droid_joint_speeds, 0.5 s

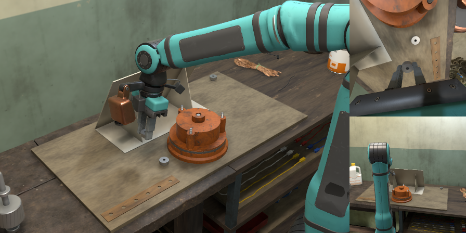R joints -16 -8 122 11 62 -75, 531 175 119, 2 18 -98, -100 7 0, 27. Camera -311 791 841, 64 -55 -54, -65 -76 0

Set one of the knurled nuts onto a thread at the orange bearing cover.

[0.27, -0.18, 0.08, 0.00, 0.26, -0.92, 0.99]
